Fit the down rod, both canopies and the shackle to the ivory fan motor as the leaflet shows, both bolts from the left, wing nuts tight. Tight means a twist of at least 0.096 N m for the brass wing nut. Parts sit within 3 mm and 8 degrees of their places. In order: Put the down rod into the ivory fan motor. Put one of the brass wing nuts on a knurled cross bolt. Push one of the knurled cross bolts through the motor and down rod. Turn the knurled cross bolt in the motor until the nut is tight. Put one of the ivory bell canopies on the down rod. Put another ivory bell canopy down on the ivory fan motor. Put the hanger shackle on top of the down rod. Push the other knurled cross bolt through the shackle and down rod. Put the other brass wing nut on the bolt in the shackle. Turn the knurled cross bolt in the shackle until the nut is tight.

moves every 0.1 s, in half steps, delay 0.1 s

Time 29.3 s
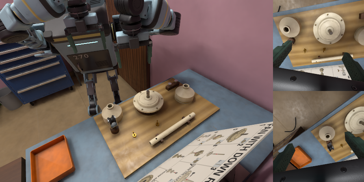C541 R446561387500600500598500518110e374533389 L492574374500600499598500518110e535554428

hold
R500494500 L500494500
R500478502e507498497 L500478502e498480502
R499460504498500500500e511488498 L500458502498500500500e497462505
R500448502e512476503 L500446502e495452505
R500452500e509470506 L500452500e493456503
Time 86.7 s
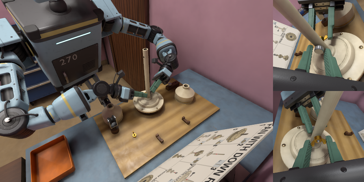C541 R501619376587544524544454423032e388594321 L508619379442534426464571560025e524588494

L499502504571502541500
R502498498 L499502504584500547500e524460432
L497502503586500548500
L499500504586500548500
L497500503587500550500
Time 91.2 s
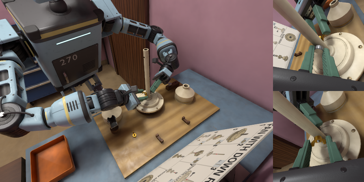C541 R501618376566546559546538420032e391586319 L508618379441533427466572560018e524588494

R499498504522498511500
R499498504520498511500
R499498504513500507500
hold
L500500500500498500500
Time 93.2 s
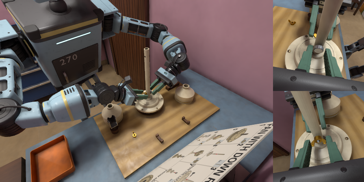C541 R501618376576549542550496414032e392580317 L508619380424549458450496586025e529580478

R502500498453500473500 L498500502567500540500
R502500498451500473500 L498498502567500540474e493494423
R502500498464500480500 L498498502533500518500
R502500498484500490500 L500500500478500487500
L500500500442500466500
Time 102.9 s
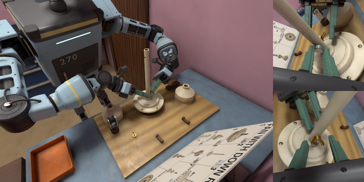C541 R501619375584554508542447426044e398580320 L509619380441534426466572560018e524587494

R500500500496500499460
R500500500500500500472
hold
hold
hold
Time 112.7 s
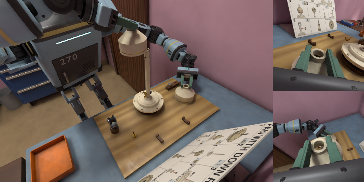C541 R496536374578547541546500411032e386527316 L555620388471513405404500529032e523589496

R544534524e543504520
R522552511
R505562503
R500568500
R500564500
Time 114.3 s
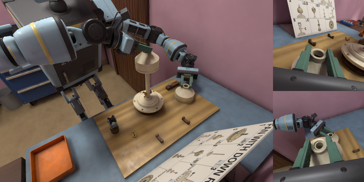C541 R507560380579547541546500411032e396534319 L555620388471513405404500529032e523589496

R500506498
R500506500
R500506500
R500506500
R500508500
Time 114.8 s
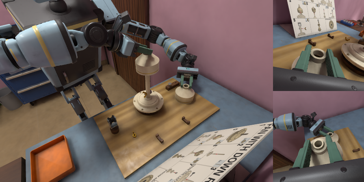C541 R507562380579547541546500411032e397535318 L555620388471513405404500529032e523589496

R500510500
R500510500
Re500496500
hold
hold
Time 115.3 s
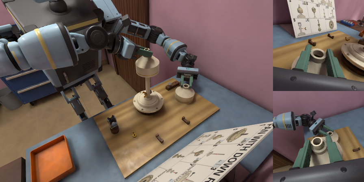C541 R507564379579547541546500411032e397536318 L555620388471513405404500529032e523589496

hold
R500516500
R500534500
R500562498
R500582498
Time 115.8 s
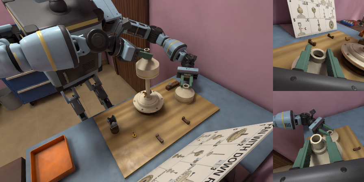C541 R507568379579547541546500411032e397537318 L555620388471513405404500529032e523589496

R498596500e508558494
R498600500
R498598500
R500592500
R500578500e502556502
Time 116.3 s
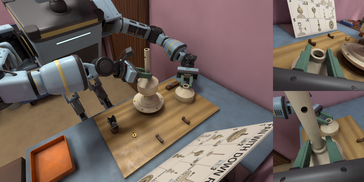C541 R507592379579547541546500411032e399554316 L555620388471513405404500529032e523589496

R500560500e503538505
R500536498498500502500e500522502
R498518500
R500504500
R500502500
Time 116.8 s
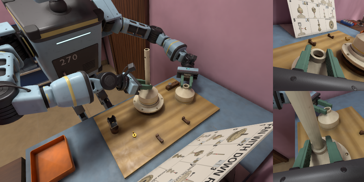C541 R507606379578547540546500411032e399564317 L555620388471513405404500529032e523589496

hold
R500502500500500500500
R500502500500500500518
hold
hold
hold
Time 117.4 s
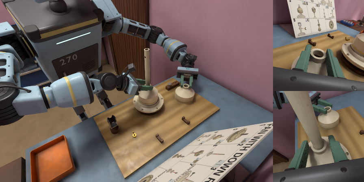C541 R507607379578547540546500411049e399565317 L555620388471513405404500529032e523589496

R498498500 L500498500
R495496497 L500492500
R487492493 L500482500500500502500
R480484489 L498466500502500509500
R472478486 L496452499506502520500
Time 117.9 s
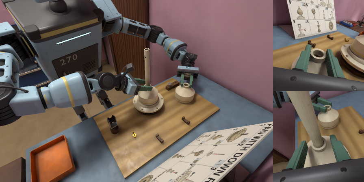C541 R505605378578547540546500411050e398564316 L555618388471513405404498529032e523588496

R473470482500498500500 L492444498510506537500
R474466478 L486440497513510550500
R469466466500496500500e465436484 L480438496517512559500
R458472458500496500500e456424484 L477440495519512560500
R459480456500496500500e458428488 L479452495519510551500
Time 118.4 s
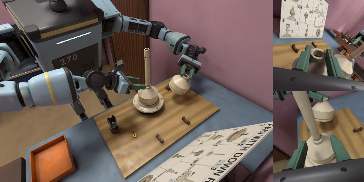C541 R497597371578547542548500412050e390555312 L551602387459510409416457533032e526581496

R461496463e470436497 L480466496517508541500
R467500466500498500500e470456497 L484470496515508534500
R462504461500498500500e450514485 L482466496514508536500
R442516448500496500500e414576472 L475458494522512546500
R422528435500494500500e391602475 L465448490529514556500
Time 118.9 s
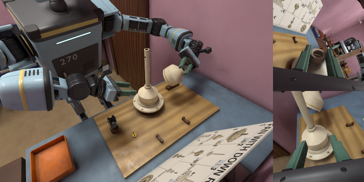C541 R486596360577547543549500413050e378544309 L546593386449506414442424529032e528576494

R416538428500494500500e386596487 L463444490532516558500
R419548431500494500500e400582500 L462448494534516557500
R427552441500494500500e414568509 L462446494537518555500
R439552451500494500500e434548512 L461446491539518556500
R456546466500496500500e457532511 L459450491541518554500
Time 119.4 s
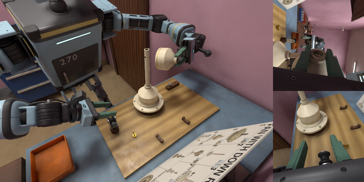C541 R465608343574547547554500416050e351567307 L536578384434501424493400505032e530570491

R474530480e476520507 L457450490542520552500
R490514492e489508504 L457450490544520549500
R497506497500498500500e500502500 L455456490547522547500
Re500500500 L455452490547522545500
L455458490549522546500
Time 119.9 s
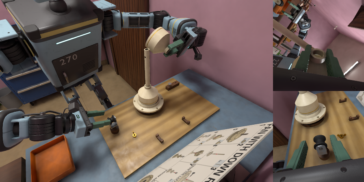C541 R460613339574547549555500417050e344571308 L524565381422496438535414462032e531564485

L453456491550522544500
L451462491550522540500
L449462489551524538500e502472474
L449468489553524537500
L451482491554524535500
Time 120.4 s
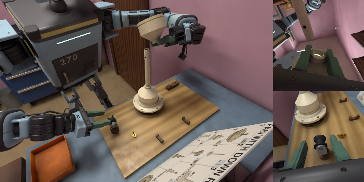C541 R460613339574547549555500417050e344572308 L511554379413491452547459422032e532558478

L457496492549524529500
L470516495538518521500
L482524498526512514500
L492524500515506507500
L498516500
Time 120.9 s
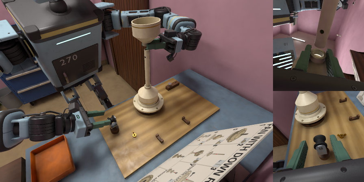C541 R460613339574547549555500417050e344572308 L502556377408487463537499407032e532556472

L500508500
hold
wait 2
L502502502
L502508502
L500512502
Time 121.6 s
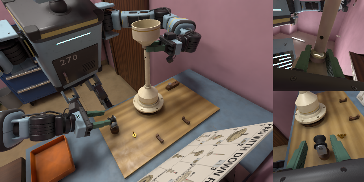C541 R460613339574547549555500417050e344572308 L503558377408487463537500407032e532557472

L500510500
L500508500
L500508500
L500508500
L500506500
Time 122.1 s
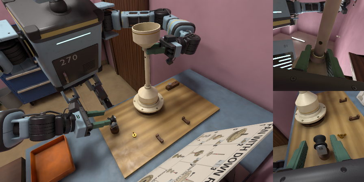C541 R460613339574547549555500417050e344572308 L503560377408487463537500407032e532558472

L500506500
L500506502
L500506500
L500508500
L500510500
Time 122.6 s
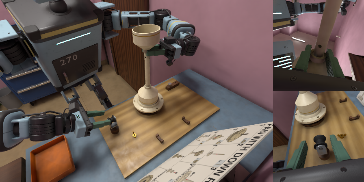C541 R460613339574547549555500417050e344572308 L503562378408487463537500407032e532559472

L500508500
hold
hold
hold
L500514500
L502530500
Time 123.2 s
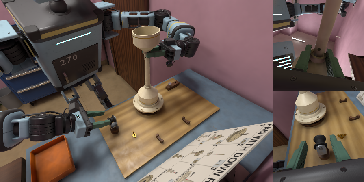C541 R460613339574547549555500417050e344572308 L503563378408488463537500407032e532560471

L502554500e498518491
L500572500e497526487
L498586500e495536485
L498594500e494542480
L500592500
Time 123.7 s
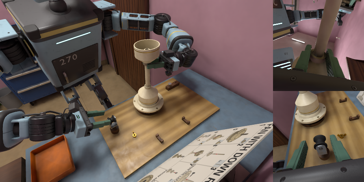C541 R460613339574547549555500417050e344572308 L503579378408487463537500407032e531566469

L500586500
L500572500
L498554500
R500500500 L498534500
L498518500500502500515
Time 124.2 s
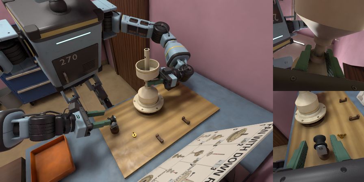C541 R460613339574547549555500417050e344572308 L503600378408487463537500407032e529576465

L500506500500502500505
hold
hold
hold
L500504500
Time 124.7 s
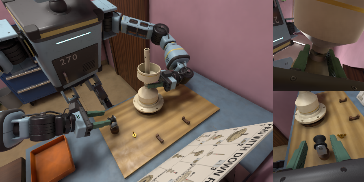C541 R460613339574547549555500417050e344572308 L503602378408487464536500407037e528578463

L500508500
L500514500
L500514500
hold
hold
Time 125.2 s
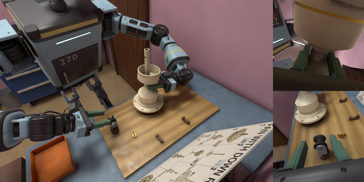C541 R460613339574547549555500417050e344572308 L503605378408487464536500407037e528579463

hold
hold
hold
hold
L500500500500500500521
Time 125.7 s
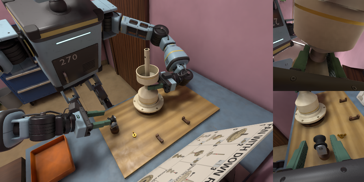C541 R460613339574547549555500417050e344572308 L503605378408487464536500407037e528579462

hold
hold
hold
R503506503 L504500501
R511516507 L511500505
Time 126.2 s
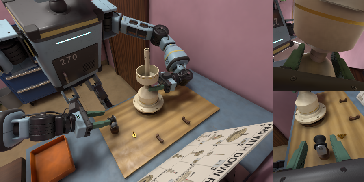C541 R460613339574547549555500417050e344572308 L503605378408487464536500407058e528579462

R518526512500502500500 L524500510
R525534516 L540500515
R525536516 L549502519500498498503
R522532513 L550504522497498493500
R515520507 L544510524494500480489
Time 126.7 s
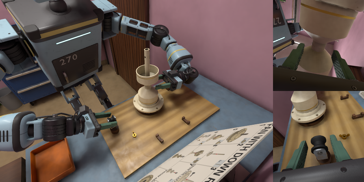C541 R466621343574547548555500416050e350576308 L512605381408488463537500407061e528579462

R505508503 L535518528490500461500
R500502502500500500460 L528526531486502444479e516454530
R498500502500500500460 L523530536480506432500e517444541
R500500500500500500460 L520532537480512426474
R500500500500500500466 L522532540482518424500
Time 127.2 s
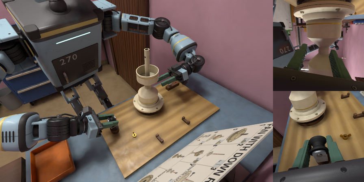C541 R467623343574547548555500416034e352577309 L520611389410526465528472408042e530571468

L526532539484522425500
L529530537486526425500
L530528538492532426500
L532526538495536429500
L532526538499538430500
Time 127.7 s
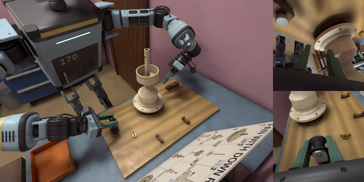C541 R467623343574547548555500416033e352577309 L527619400439576477478457412035e532558480

L534526538503542431500
L537524537506542436500e498464510
L536524533511542441500e498468498
L532518524511536451500e499482494
L523512515510526465500
